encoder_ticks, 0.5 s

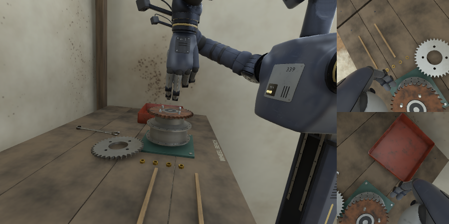R joints 118 45 -94 109 115 -96 162, 455 -135 240, 8 64 -77, -9 -76 -64, 75, tips 15 1 124, 23 89 126, 6 93 125, -10 40 67, -21 39 60. L joints 113 29 -95 100 112 -90 153, 476 37 207, -8 -64 -77, -10 -76 64, 60, tips 15 -9 125, 23 -84 125, 6 -85 125, -10 -40 66, -21 -39 60. Torso joints 637. Base. Camera 544 514 246, -13 -96 -23, -99 11 8
3388,2563,984,3287,3352,954,3892,75,15,1,124,23,89,126,6,93,125,-10,40,67,-21,39,60,3334,2380,963,3184,3324,1027,3790,60,15,-9,125,23,-84,125,6,-85,125,-10,-40,66,-21,-39,60,637,0,0,2048

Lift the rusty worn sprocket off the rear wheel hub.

3351,2534,966,3304,3317,1003,3919,59,15,9,124,24,85,126,6,85,125,-10,40,66,-21,39,60,3334,2379,963,3184,3324,1027,3791,61,15,-9,125,23,-84,125,6,-85,125,-10,-40,67,-21,-39,60,637,0,0,2048
